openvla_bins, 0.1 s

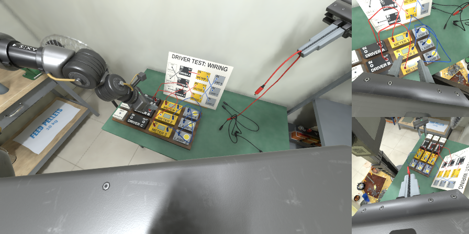R 352 -182 319, -68 51 53, -30 -85 44, 3. L -113 -63 561, 45 14 88, 55 73 -40, 41. Base. Camera 730, 0 -49 -87

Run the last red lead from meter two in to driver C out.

128 128 128 128 128 128 0 128 128 128 128 128 128 95 128 128 128
